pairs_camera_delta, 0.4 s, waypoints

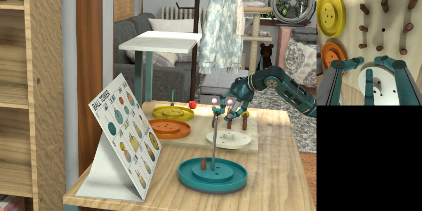R 269 35 1776, -41 78 48, 67 61 -42, 29, tips 0 -23 152, 20 12 152, -20 11 152. Base. Camera 585, 3 -96 -27

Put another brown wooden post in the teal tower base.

position x=+17 y=+2 z=+37 rotation rx=+4.9 ry=+1.6 rz=+2.4 grip=-1 thumb thumb_x=+0 thumb_y=+2 thumb_z=+0 index index_x=+0 index_y=+0 index_z=+0 middle middle_x=+0 middle_y=+0 middle_z=+0 | base forward=+0 left=+0 turn_left=+0.0
